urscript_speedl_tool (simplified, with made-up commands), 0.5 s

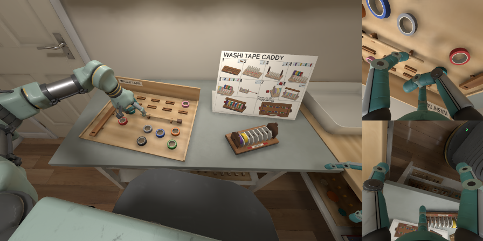R 516 446 102, 0 100 0, -98 0 20, 142, tips 0 -82 147, 71 41 147, -71 41 147. L -215 480 459, 25 95 19, -75 31 -58, 58, tips 0 -28 102, 36 -20 147, -36 -21 146. Base. Head 12 50. Camera 548, 0 76 65, 100 0 0

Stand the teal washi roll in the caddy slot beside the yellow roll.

right: speedl(in_tool([0.001, 0.000, 0.000, 0.00, 0.00, 0.00]), a=5)
right: rq_move(0)
right: set_thumb([0.000, 0.000, 0.000])
right: set_index([0.000, 0.000, 0.000])
right: set_middle([0.000, 0.000, 0.000])
left: speedl(in_tool([-0.116, 0.048, 0.028, 0.51, -0.01, -0.02]), a=5)
left: rq_move(152)
left: set_thumb([0.000, 0.000, 0.002])
left: set_index([0.000, 0.000, 0.000])
left: set_middle([0.000, 0.000, 0.000])
set_base([0.000, 0.000, 0.000])
set_head([0.00, 0.00])
